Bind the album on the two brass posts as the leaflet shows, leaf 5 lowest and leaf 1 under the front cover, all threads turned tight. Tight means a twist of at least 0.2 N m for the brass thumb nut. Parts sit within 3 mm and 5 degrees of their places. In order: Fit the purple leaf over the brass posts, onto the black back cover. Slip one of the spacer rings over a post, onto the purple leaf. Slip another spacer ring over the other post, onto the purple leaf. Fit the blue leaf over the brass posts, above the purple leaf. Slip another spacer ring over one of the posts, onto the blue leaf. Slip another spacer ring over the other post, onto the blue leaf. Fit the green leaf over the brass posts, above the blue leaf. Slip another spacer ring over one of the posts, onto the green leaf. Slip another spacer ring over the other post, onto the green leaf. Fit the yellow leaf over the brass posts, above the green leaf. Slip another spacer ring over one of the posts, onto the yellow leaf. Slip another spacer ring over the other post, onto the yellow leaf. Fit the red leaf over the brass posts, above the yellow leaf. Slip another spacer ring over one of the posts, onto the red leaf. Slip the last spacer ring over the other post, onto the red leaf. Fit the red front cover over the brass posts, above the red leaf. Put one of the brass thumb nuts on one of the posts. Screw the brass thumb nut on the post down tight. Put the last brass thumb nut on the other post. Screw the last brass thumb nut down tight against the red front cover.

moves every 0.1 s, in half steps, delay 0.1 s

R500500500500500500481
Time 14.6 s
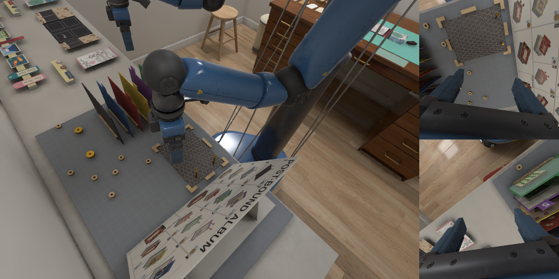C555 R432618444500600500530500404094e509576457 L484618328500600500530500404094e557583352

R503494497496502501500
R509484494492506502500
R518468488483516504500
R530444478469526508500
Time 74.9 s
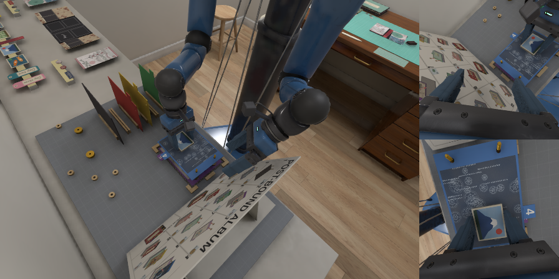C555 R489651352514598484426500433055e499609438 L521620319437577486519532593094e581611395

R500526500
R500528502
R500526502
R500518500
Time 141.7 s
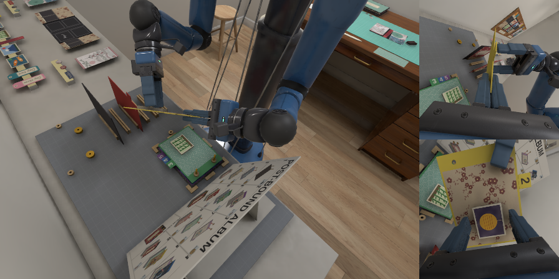C555 R471607351513565425494425434075e499612452 L492603342415534540508434574006e578612384

R501504496
hold
hold
R500500500500500500477
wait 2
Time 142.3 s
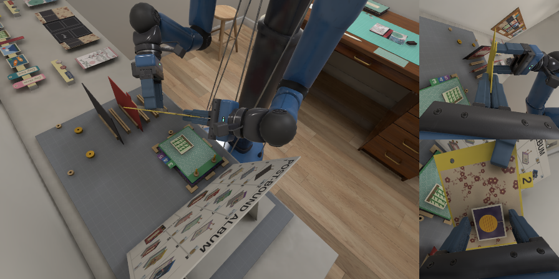C555 R471608350513565425494425434075e499612452 L492603342415534540508434574006e578612384

hold
hold
R500498500500500500493
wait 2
L500500502500500500518
hold
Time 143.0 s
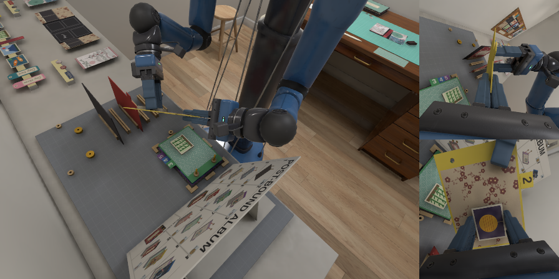C555 R471608350513565425494425434055e499612452 L492603342415534540508434574006e578612384

hold
L500500500
hold
hold
L507496496
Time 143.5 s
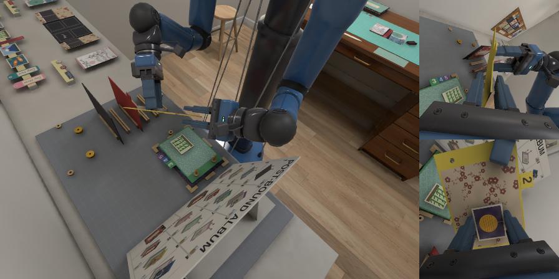C555 R471608350513565425494425434055e499612452 L492603342415534540508434574024e578612384

L517494492
L532488486498500499500
R502502501 L544484479495502497500
R502508501504504499500 L551492473486504495500
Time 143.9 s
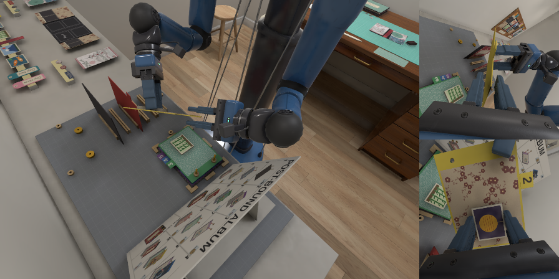C555 R471608350513565425494425434055e499612452 L496602340415535539508434575024e578612384

R505516503511510495500 L550506469473504492540
R512536507524520488500 L544522469458506488540
R519556510535530481500 L540534468444510483540
R524568513542538479500 L535542467440512482540
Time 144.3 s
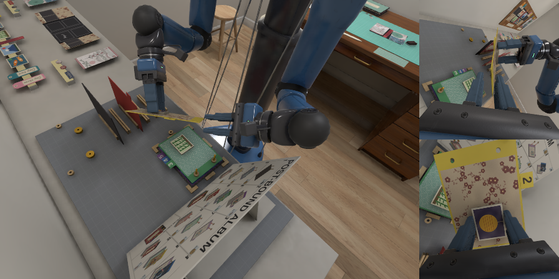C555 R472613351510572431484433428055e499612452 L507603334419547534507450586024e576612381

R527574516548544476500 L535542465438512482540
R528578516550544476500 L535542465436510481540
R530576515550544476500 L535540465438510480540
R528566516546540477500 L531534468442510483530
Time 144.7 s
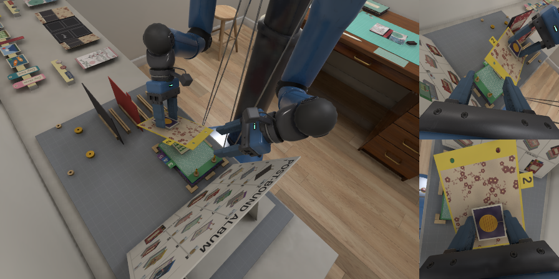C555 R479632355507592461446471421055e499611445 L516613325430571508512500599071e578612387

R524556515538534480500 L526528471451508485500
R519538510526524488500 L518520479467506490500
R512520505515514492500 L510510489480504495500
R503508503 L505504497491500498500
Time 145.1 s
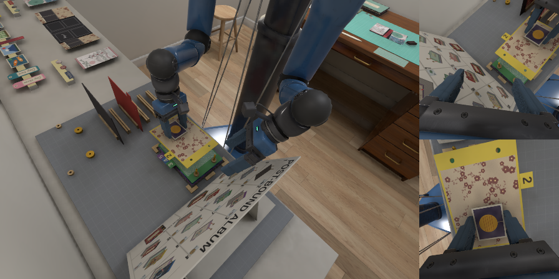C555 R483642357513598482428497431055e498610440 L520619320437577490519528594094e580611392

hold
R500498500500500500500
L500498500500500500500
hold
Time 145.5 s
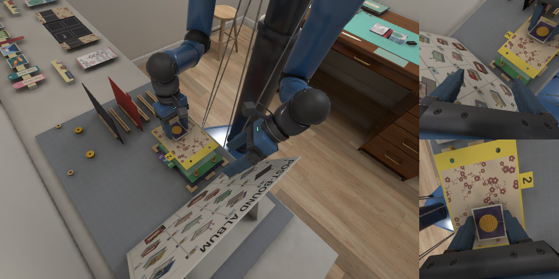C555 R484643357514598485426500433055e498610439 L521619319437577487519532593094e581611394

R503500497 L500500500
R506502492
R513502487
R518502481
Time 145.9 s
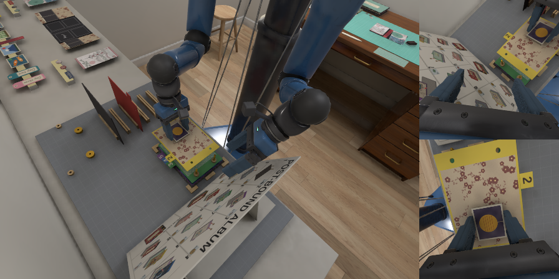C555 R485644356514598485426500433055e498610438 L521619319437577487519532593094e581611394

R518504481
R513508487
R508510492
R503512497
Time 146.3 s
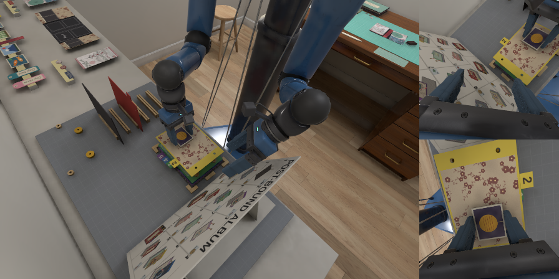C555 R488645353514598485426500433055e498609436 L521619319437577487519532593094e581611394

R500514500
R498516500
R498514500
R500512500
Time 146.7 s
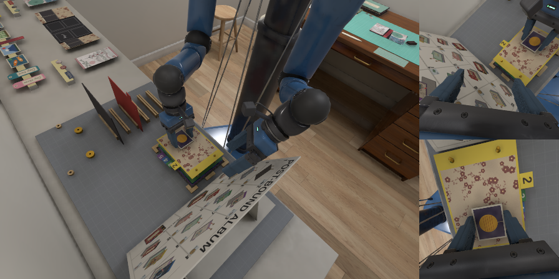C555 R488649352514598485426500433055e498609437 L521619319437577487519532593094e581611394

R500508502
R500506502
hold
hold
